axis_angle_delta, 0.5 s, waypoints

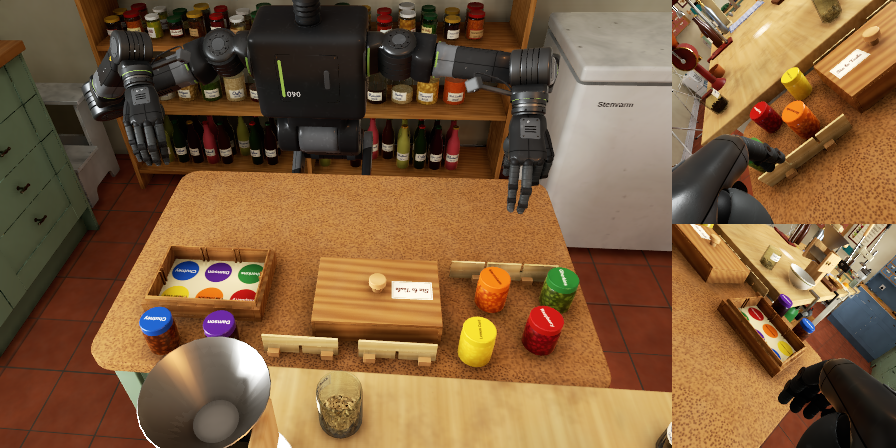R 422 -271 996, 12 5 -99, 92 38 14, 60, tips 14 9 124, 21 84 125, 4 84 125, -13 85 122, -28 87 109. L 492 448 986, 3 0 -100, -100 1 -3, 96, tips 15 12 123, 24 -106 124, 6 -106 126, -10 -40 66, -21 -39 60. Base. Camera 1306 218 1590, -75 -10 -66, -11 99 -3

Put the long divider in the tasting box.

right position: -0.2 0.0 0.1; rotation: -0.26 -0.96 -0.08 0.2; gripper: 6.0; thumb: 0.0 0.0 0.0; index: 0.0 0.0 0.0; middle: 0.0 0.0 0.0; ring: 0.0 -0.1 0.0; little: 0.0 0.0 0.0
left position: -0.2 0.1 0.1; rotation: -0.16 -0.97 0.20 0.2; thumb: 0.0 0.0 -0.1; index: 0.0 0.0 0.1; middle: 0.0 0.0 0.0; ring: -0.1 0.0 0.0; little: 0.0 0.0 0.0
base: 8.6 -0.6 0.0
